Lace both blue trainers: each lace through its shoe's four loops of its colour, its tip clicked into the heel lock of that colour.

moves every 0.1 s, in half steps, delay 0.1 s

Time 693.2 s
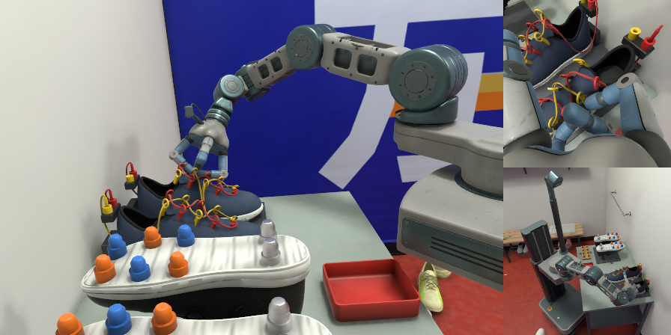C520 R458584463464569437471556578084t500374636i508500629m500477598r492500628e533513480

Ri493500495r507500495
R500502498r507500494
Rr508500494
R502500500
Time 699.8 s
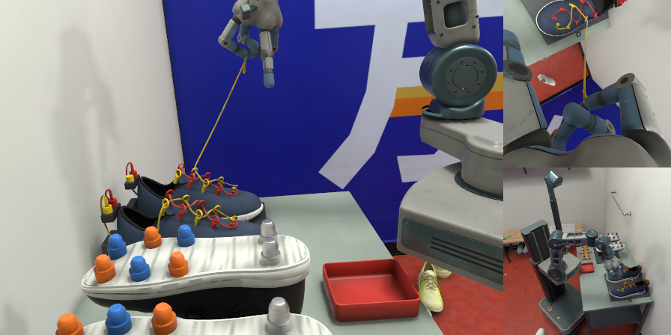C520 R494519483466589529463459583084t500374636i508500629m500477598r494500629e584463444

R514492486
R511492491
R508490497
R508490501
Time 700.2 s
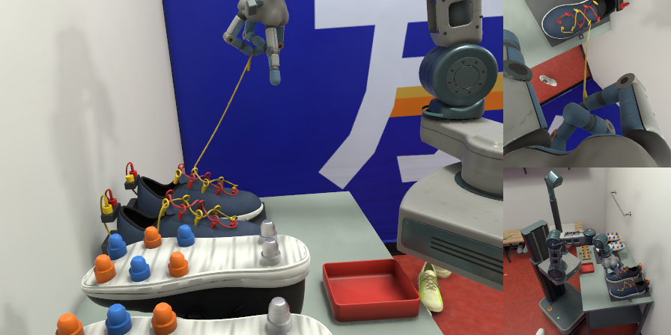C520 R497518480466590528463459584084t500374636i508500629m500477598r494500629e587462443

R506490503
R506492503
R504494501
hold
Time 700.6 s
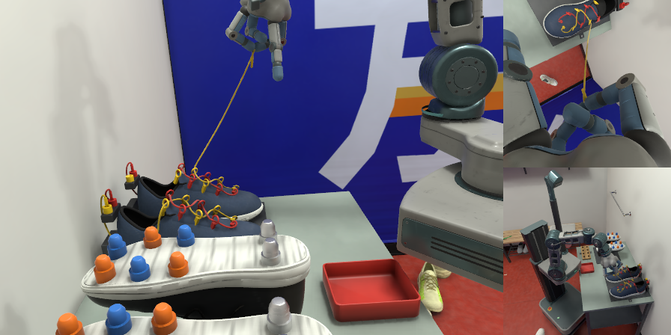C520 R498516480466590528463460584084t500374636i508500629m500477598r494500629e588462443

hold
hold
hold
hold
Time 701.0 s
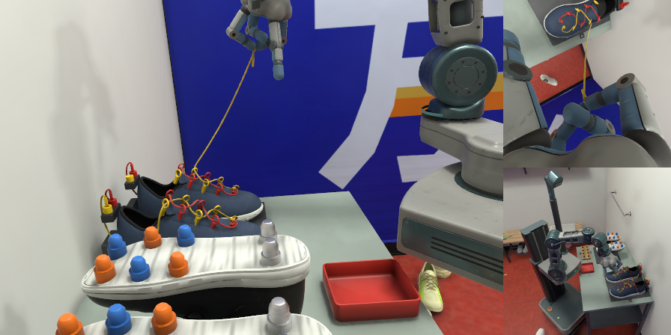C520 R499515480466590528463460584084t500374636i508500629m500477598r494500629e589462443

hold
hold
hold
hold
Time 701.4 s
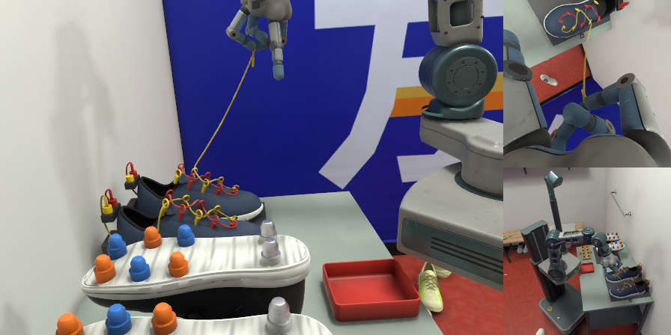C520 R499515480466590528463460584084t500374636i508500629m500477598r494500629e588462443

hold
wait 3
R500498502
R501496504
R501492506
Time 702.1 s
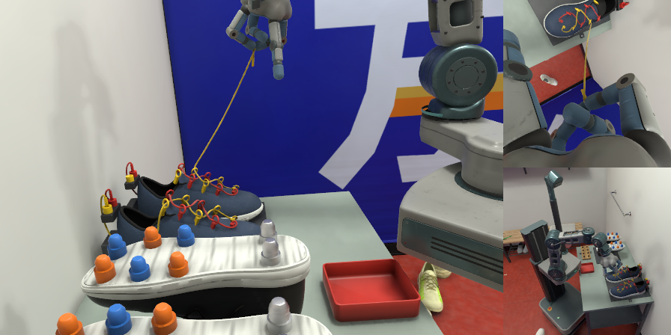C520 R499515481466590528463460584084t500374636i508500629m500477598r494500629e588462443

R503490508
R506498517498500498500
R511508526499502496500
R519524537497502496500
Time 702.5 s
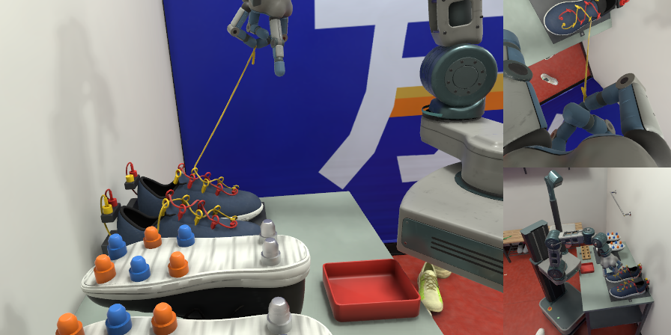C520 R500514483467590528463461584084t500374636i508500629m500477598r494500629e588462443

R526538546497502494500
R532550549497504494500
R535556543497504494500
R537566525493504491500
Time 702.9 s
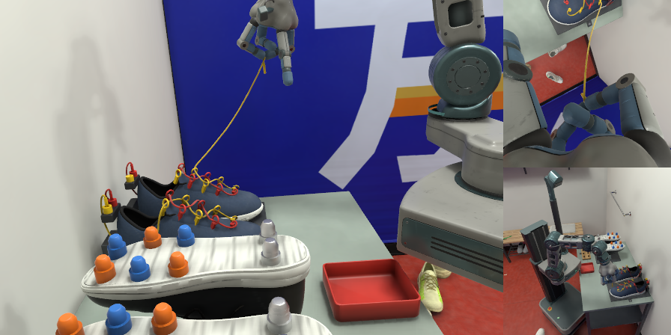C520 R505523493472592527463464586084t500374636i508500629m500477598r494500629e589463446

R535574509491504491500
R530584490487504488500
R523590475485504488500
R521592466483504488500
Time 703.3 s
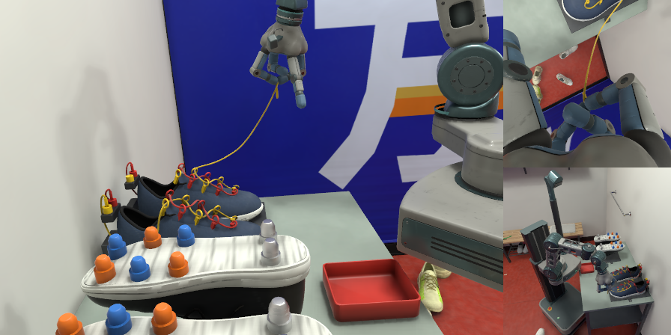C520 R513540493481596520463474589084t500374636i508500629m500477598r494500629e589464448

R523592463481502487500
R523592465481502487500
R523592465481502487500e473518525
R521592462481502487500
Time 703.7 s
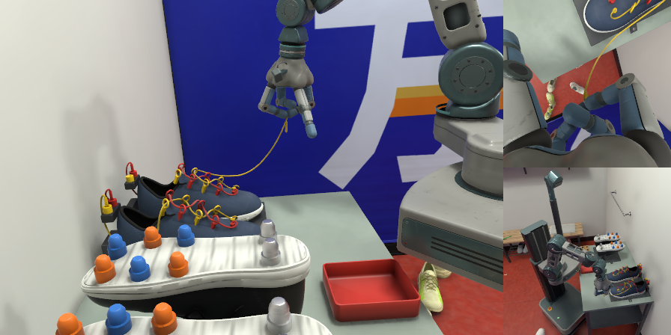C520 R517560485490599508463489592084t500374636i508500629m500477598r494500629e584465451

R523592463481502487500
R521592464481502487500
R518588468483502490500
R516580474487502492500
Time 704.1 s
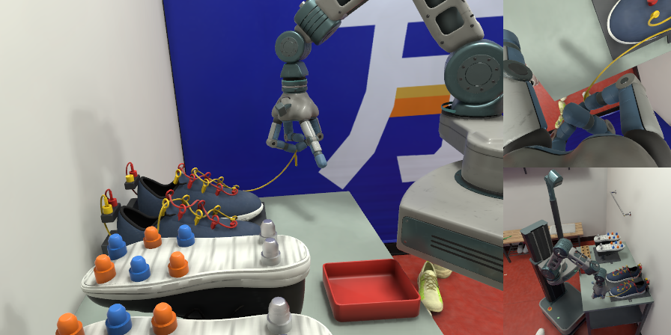C520 R522580477500600495465504594084t500374636i508500629m500477598r494500629e576470456

R511570481491500495500
R505558491
R503548494
R501538492
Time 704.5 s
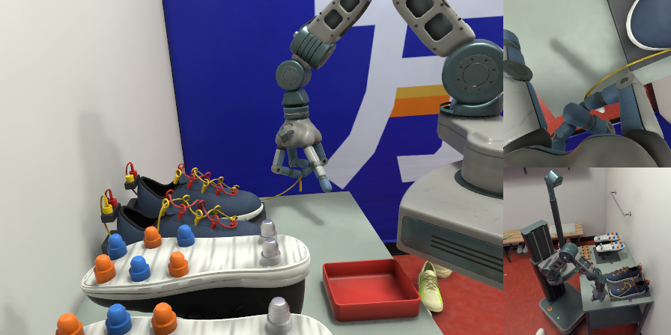C520 R525595474504599490466511593084t500374636i508500629m500477598r494500629e568476461

R502528488
R504518482
R505512476
R505510474
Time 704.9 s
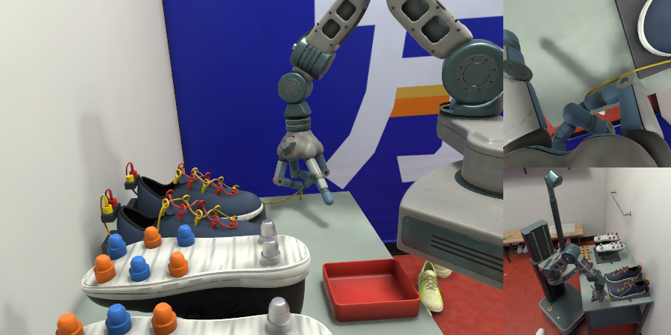C520 R525600471503599490465511593084t500374636i508500629m500477598r494500629e565479461

R505512476
R505516476e499508492
R505520478
R505522480
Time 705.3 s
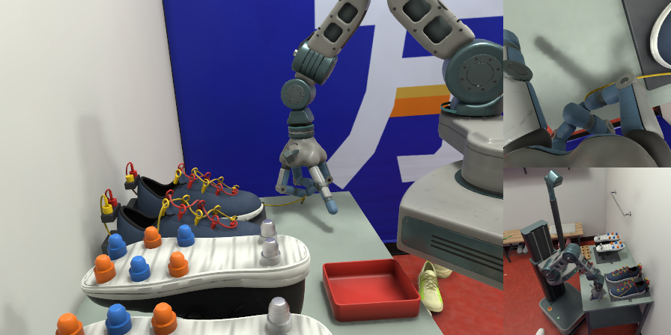C520 R526603465503599490465511593084t500374636i508500629m500477598r494500629e564479459

R502524484
R502524488
R501522492
R501516496
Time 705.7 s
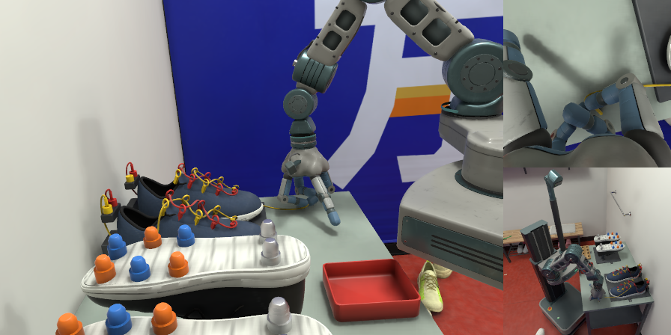C520 R527608462503599490465511593084t500374636i508500629m500477598r494500629e561482458

R500510498
hold
hold
hold
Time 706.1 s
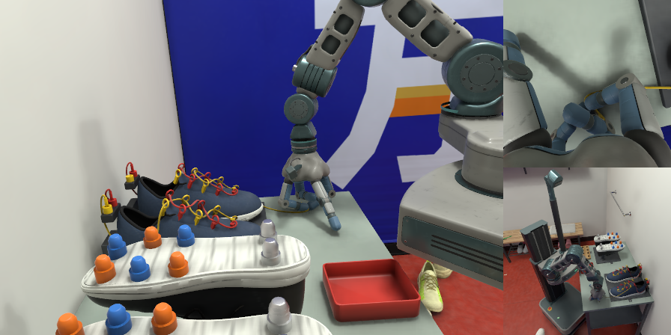C520 R527610462503599490465511593084t500374636i508500629m500477598r494500629e560483458

Rr506500501
Rr502500502
Rr490500508
Rr490500508
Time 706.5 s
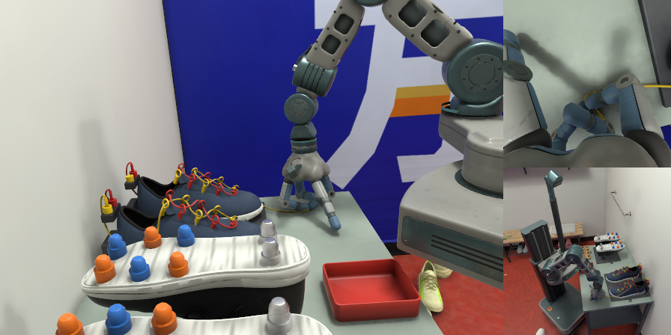C520 R527610462503599490465511593084t500374636i508500630m500477598r494500632e560483458

Rr490500508
Rr489500507
Rr489500507
Rr489500507
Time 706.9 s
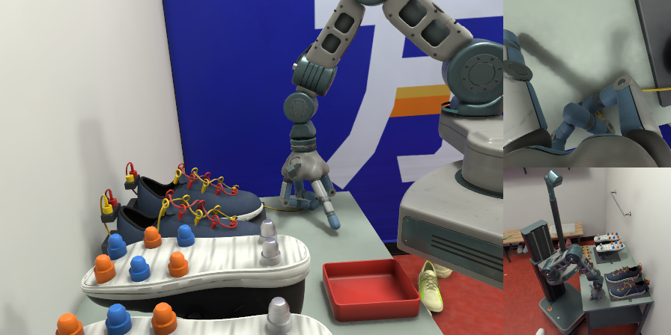C520 R526610462503599490465510593084t500374636i503500626m500477598r488500634e560483458

Rr489500507
Rr489500507
Rr489500507
Rr489500507
hold
R504500503r489500507
R504492503500502500500
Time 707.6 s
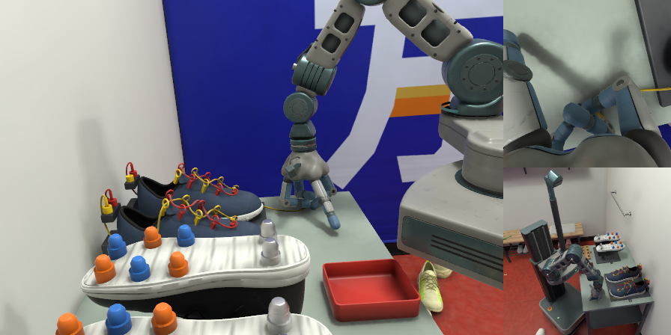C520 R526609462503599490465510593084t500374636i501500624m500477598r485500634e560483458

R501482508500508500500r489500506
R496472516500516500500r488500506
R490466529498526500500r488500505
R485466536498534500500r488500505
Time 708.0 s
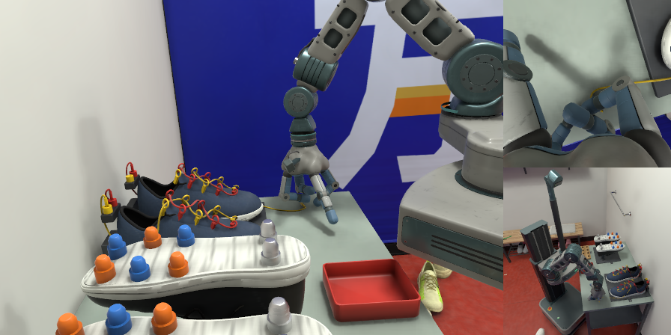C520 R526606464503599490471510595084t500374636i501500624m500477598r473500641e562481458

R488474533500530500500r491500504
R493484523500522500500r493500504
R496492512r495500503
Rr495500503
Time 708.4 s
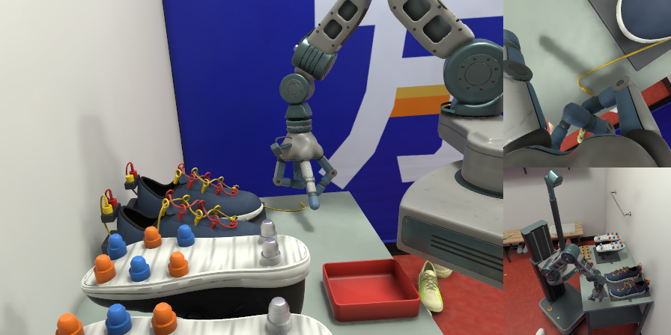C520 R524600470500599489491511599084t500374636i501500624m500477598r461500646e565479461

Rr495500503
Rr496500503
Rt500517514i512500501m500510510r513500490
Rt500559531i517500501m500535524r523500476
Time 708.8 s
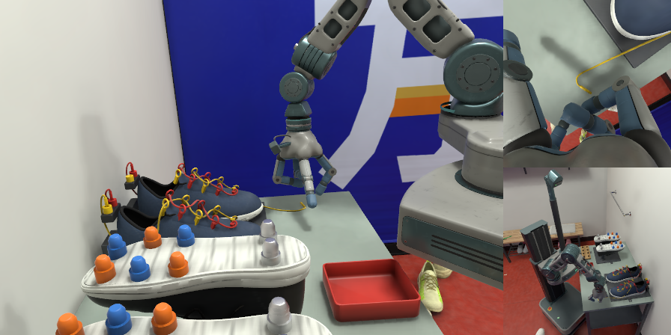C520 R524600471500599489492511599084t500374636i501500624m500477598r455500650e565479461

R500500500t500599527i515500502m500539526r521500477
Rt500602508i508500499m500530515
Rt500563495m500515506r504500493
Rt500526493i503500499m500506500r502500497
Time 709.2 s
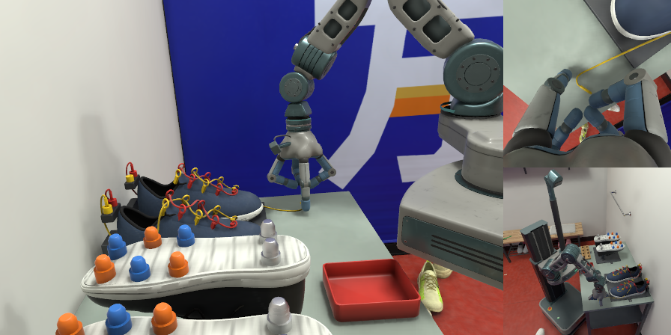C520 R524600471500599489492511599026t500467668i517500626m500511623r477500628e565479461

Rt500513494i503500500m500506501
hold
hold
Rt500492501m500495502
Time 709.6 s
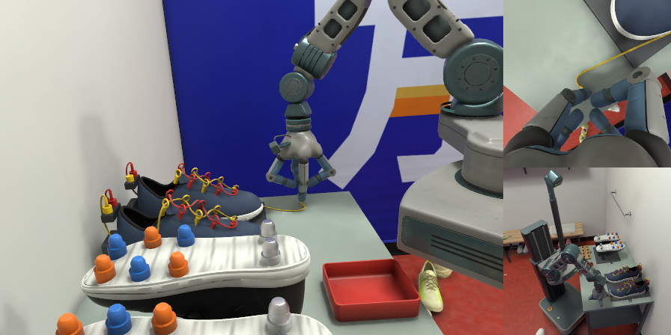C520 R524600471500599489492511599002t500498658i520500625m500519624r479500625e565479461

Rt500492501m500495502
Rt500492500m500495502
Rt500474508m500495502
Rt500473508m500495501
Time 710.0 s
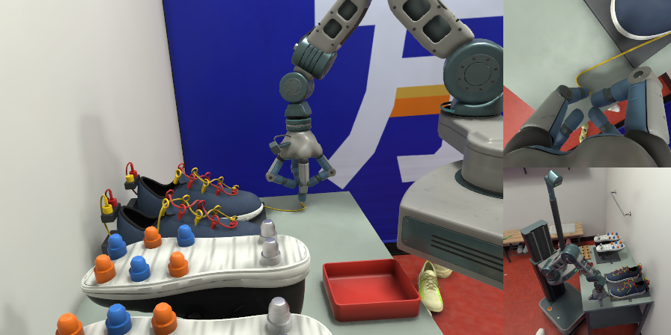C520 R524600471500599489492511599005t500492658i521500625m500516626r479500625e565479461

Rt500473507m500495501
Rt500472503m500494500
Rt500472501m500494499
Rt500472499m500493497
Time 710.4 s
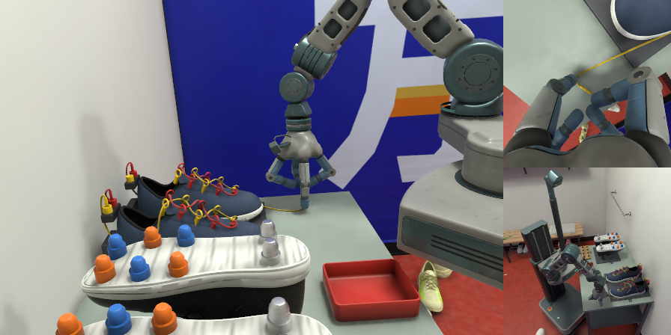C520 R524600471500599489492511599033t500458668i521500625m500510628r479500625e565479461

Rt500473496m500493496
Rt500477495m500493496
Rt500481494m500493496
Rt500492496m500495500
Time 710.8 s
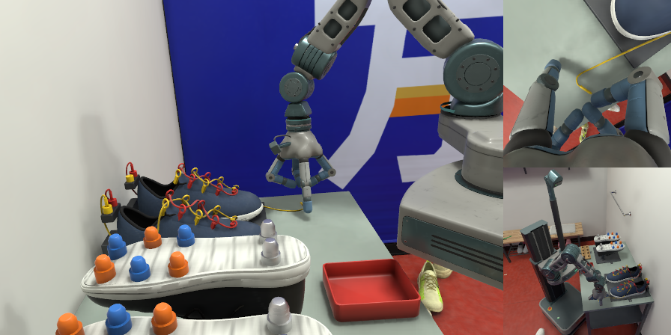C520 R524600471500599489492511599061t500422665i521500625m500502624r479500625e565479461

Rt500489495m500494497
Rt500481491m500494494
Rt500478489m500493492
Rt500482489m500494493
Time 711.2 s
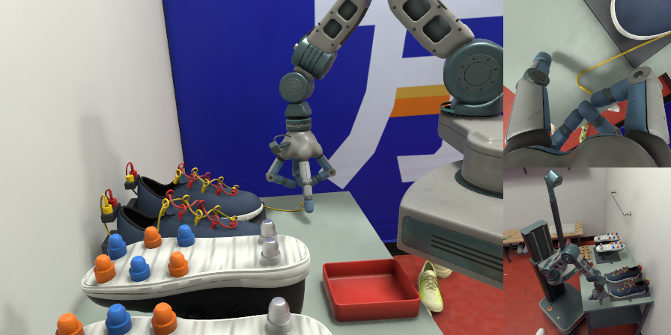C520 R524600471500599489492511599071t500405658i521500625m500495621r479500625e565479461

Rt500487491m500494494
Rt500487489m500494494
Rt500486488m500494494
Rm500495494
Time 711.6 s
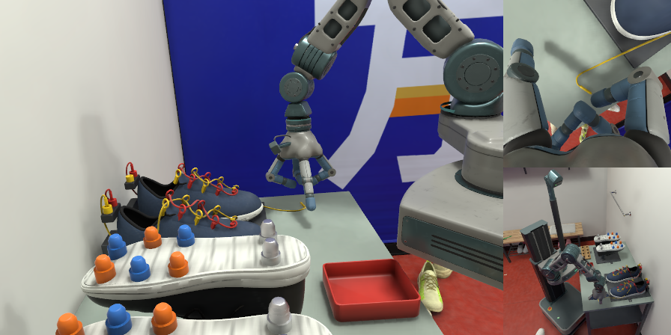C520 R524600471500599489492511599084t500384645i521500625m500487613r479500625e565479461

Rm500495494
Rm500495493
Rm500495493
Rm500495493
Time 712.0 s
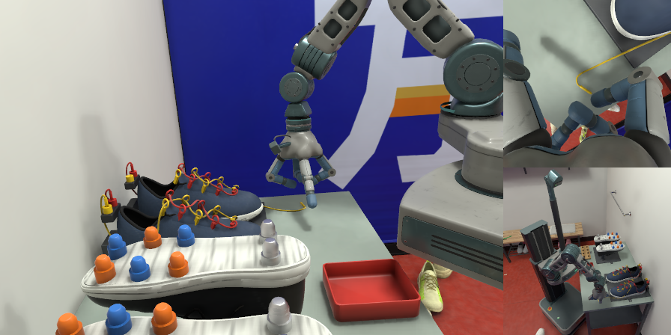C520 R524600471500599489492511599088t500374636i521500625m500481605r479500625e565479461

hold
R501504494500496500500
R504510486500488500500
R505520478500480500500
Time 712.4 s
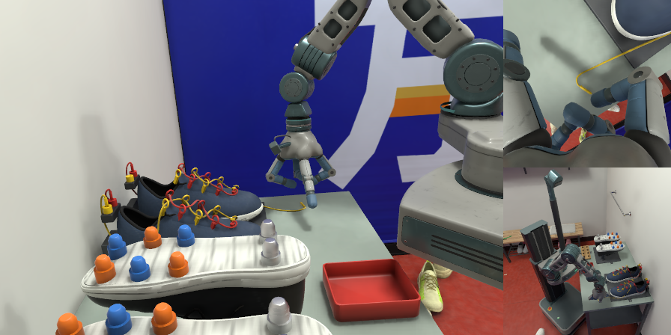C520 R524600470500599489491511599084t500374636i521500625m500477599r479500625e565479461

R505526476500476500500
R504532482500482500500
R504534488500488500500
R501530494
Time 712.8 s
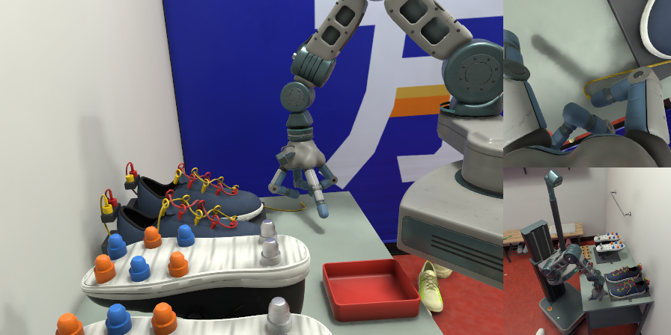C520 R525606466502599489477511597083t500374636i521500625m500476598r479500625e562481460

R500524498
R500516500
R500508502
hold
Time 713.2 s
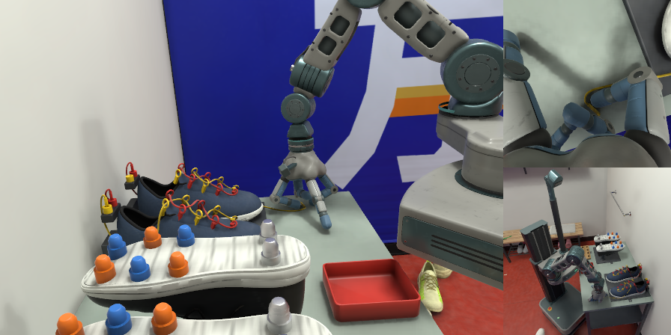C520 R525611465503599489475511596083t500374636i521500625m500476598r479500625e558484461

R500500500
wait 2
Ri495500502r505500502
hold
Ri495500502r505500502
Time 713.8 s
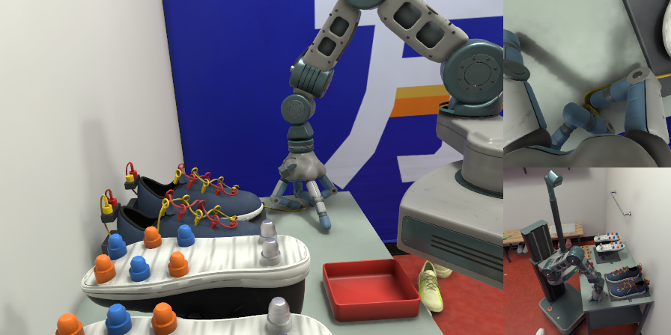C520 R525611465502599489475511596083t500374636i519500626m500476598r481500626e558484461

Ri495500502r505500502
Ri495500502r505500502
Ri495500501r505500501
Ri495500501r505500501
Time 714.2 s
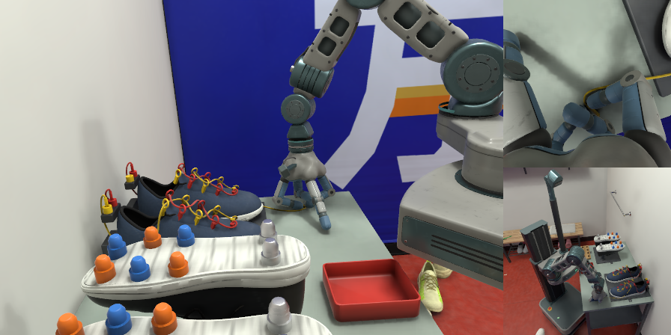C520 R525611465502599489475511596083t500374636i512500628m500476598r487500628e558484461

Ri495500501r505500501
Ri495500501r505500501
Ri494500500r505500501
Ri494500499r506500499
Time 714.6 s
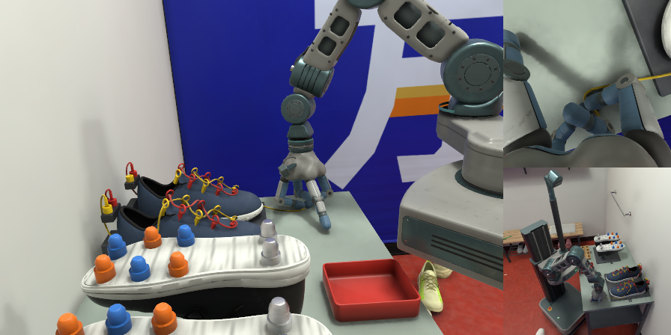C520 R525611465502599489475511596083t500374636i508500629m500476598r492500629e558484461

hold
R502504500500498500500
R502498500500488498500
R500486500501476496500
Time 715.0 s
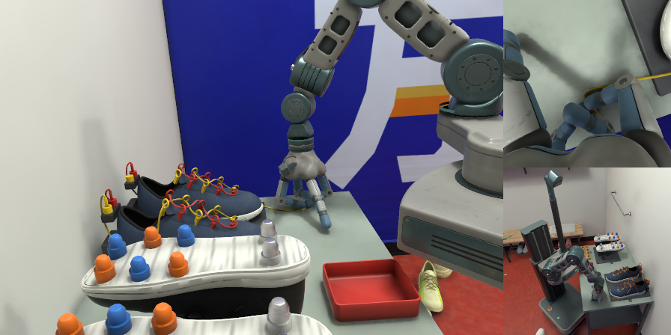C520 R525610465502599490473511596083t500374636i507500631m500476598r493500631e559484460

R488466502503456496500
R475446505505438495500
R448432509507428495500
R423426514507424493500e479492473
